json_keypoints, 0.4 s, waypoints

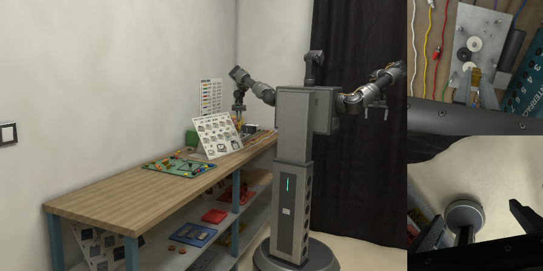R 569 -273 257, 0 0 -100, 0 -100 0, 110. L 351 710 173, 0 -1 -100, -25 97 -1, 14. Base. Camera -1948 -831 612, 75 63 -20, 64 -77 0
{"right": {"points": [568.8, -273.3, 376.6, 568.7, -208.3, 256.6, 568.7, -338.3, 256.6]}, "left": {"points": [351.7, 711.3, 292.5, 347.0, 726.4, 172.4, 355.4, 693.6, 172.7]}, "base": [0.0, 0.0, 0.000]}

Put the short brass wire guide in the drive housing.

{"right": {"points": [568.6, -273.6, 376.6, 568.5, -208.6, 256.6, 568.5, -338.6, 256.6]}, "left": {"points": [351.3, 721.1, 248.0, 348.9, 730.0, 128.0, 354.3, 710.8, 128.1]}, "base": [0.2, 0.0, 0.000]}
